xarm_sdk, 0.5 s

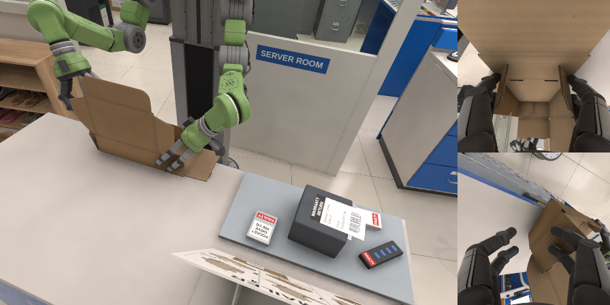R 442 -127 107, 21 43 -88, -51 82 28, 55, tips 19 -35 146, 18 36 147, -18 33 147, -18 -35 146. L 445 155 29, -1 -65 -76, 100 -1 0, 109, tips 18 62 149, 18 -63 150, -18 -72 147, -18 73 147. Base. Camera 954 467 573, -70 -21 -68, -33 94 6
right.set_servo_cartesian([442.2, -127.4, 106.6, 162.3, 23.2, -155.3])
right.set_gripper_position(371)
right.move_thumb(18.5, -35.5, 146.4)
right.move_index(18.4, 35.5, 146.6)
right.move_middle(-18.4, 33.2, 146.7)
right.move_ring(-18.4, -35.4, 146.3)
left.set_servo_cartesian([444.9, 154.6, 28.6, -179.8, 40.3, 89.8])
left.set_gripper_position(735)
left.move_thumb(18.3, 62.1, 148.7)
left.move_index(18.4, -62.9, 150.0)
left.move_middle(-18.4, -72.4, 147.0)
left.move_ring(-18.4, 72.7, 146.6)
base.move(0.0, 0.0, 0.0)

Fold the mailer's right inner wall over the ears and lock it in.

right.set_servo_cartesian([449.4, -77.9, 92.4, 146.6, 7.4, -180.3])
right.set_gripper_position(372)
right.move_index(18.4, 36.0, 146.4)
right.move_middle(-18.4, 36.4, 146.7)
right.move_ring(-18.4, -35.7, 146.3)
left.set_servo_cartesian([444.0, 155.0, 27.1, -179.8, 40.1, 89.6])
left.set_gripper_position(635)
left.move_thumb(18.4, 56.2, 149.4)
left.move_index(18.4, -53.3, 152.2)
left.move_middle(-18.4, -52.5, 152.0)
left.move_ring(-18.4, 52.5, 151.9)
base.move(-0.1, 0.0, 0.0)
